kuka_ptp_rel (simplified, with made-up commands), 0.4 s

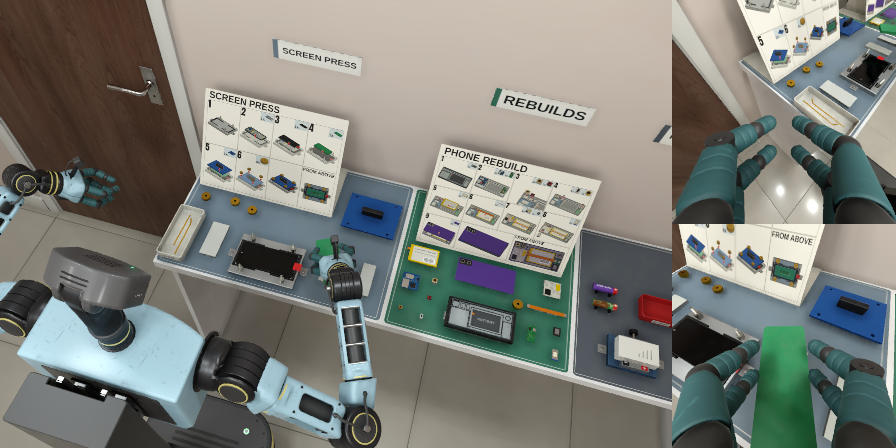R joints -15 58 16 127 -114 57 -94, 492 -299 103, 68 35 -65, 46 -89 1, 49, tips 19 -33 131, 19 32 131, -19 35 131, -19 -36 132. L joints -11 66 25 118 -83 67 -118, 478 313 170, 54 -54 -64, -71 -71 0, 15, tips 19 16 131, 19 -16 131, -19 -16 131, -19 16 131. Torso joints 674. Base. Camera -231 -473 1399, 53 12 -84, 27 -96 3

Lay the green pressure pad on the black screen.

R: PTP_REL {A1 26.40, A2 -4.33, A3 -23.81, A4 -10.26, A5 16.93, A6 11.01, A7 -26.14}
R: SET_middle({middle_x 0.0, middle_y -1.3, middle_z -0.3})
R: SET_ring({ring_x 0.0, ring_y 2.1, ring_z -0.6})
L: PTP_REL {A1 -0.02, A2 -0.02, A3 0.09, A4 0.03, A5 0.01, A6 0.05, A7 0.02}
L: GRIP(15.2)
